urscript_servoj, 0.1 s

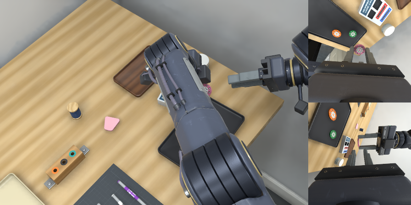R joints -34 52 -79 135 -57 -92 -76, 466 -216 152, 82 47 -32, 11 42 90, 24. L joints -30 63 2 54 6 68 62, 525 -168 131, -15 -40 -91, 54 -80 26, 35. Torso joints 535. Camera 240 301 922, 39 -39 -84, -80 -59 -9
servoj([-0.6006, 0.9132, -1.3799, 2.3592, -0.9968, -1.6072, -1.3322]) # right
rq_move(200) # right
servoj([-0.5256, 1.1080, 0.0428, 0.9469, 0.1005, 1.1796, 1.0767]) # left
rq_move(175) # left
set_torso([0.535])

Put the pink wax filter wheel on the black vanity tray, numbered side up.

servoj([-0.5813, 0.8754, -1.4492, 2.3973, -1.0875, -1.6571, -1.3586]) # right
servoj([-0.5404, 1.0718, -0.0072, 1.0584, 0.0273, 1.1431, 1.0431]) # left
rq_move(255) # left
